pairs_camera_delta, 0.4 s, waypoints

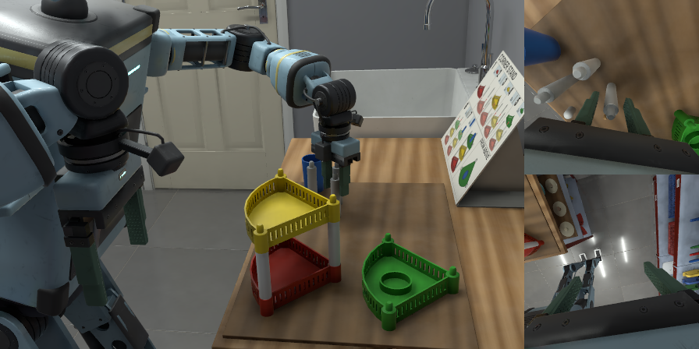R -159 97 668, 7 91 41, -18 42 -89, 110. L 166 27 1359, 7 91 41, 57 30 -77, 44. Base. Camera 676, -7 -91 -41

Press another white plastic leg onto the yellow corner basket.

R: position x=+0 y=+0 z=+0 | L: position x=+2 y=+26 z=+12 rotation rx=+0.0 ry=+0.1 rz=-0.2 | base forward=+0 left=+0 turn_left=+0.0
